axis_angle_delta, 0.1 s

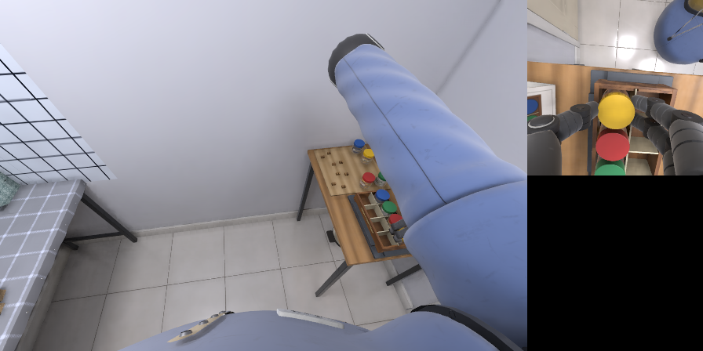R 464 -555 84, 0 0 -100, -13 99 0, 44, tips 0 -34 176, 15 32 178, -15 33 178. Base. Camera 133 -8 893, 61 -1 -79, -2 -100 0

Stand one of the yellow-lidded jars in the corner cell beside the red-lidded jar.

position: 0.0 0.0 0.0; rotation: -0.41 -0.90 -0.16 0.1; gripper: 4.0; thumb: 0.0 -0.1 0.0; index: 0.0 0.1 0.0; middle: 0.0 0.1 0.0
base: 0.0 0.0 0.0
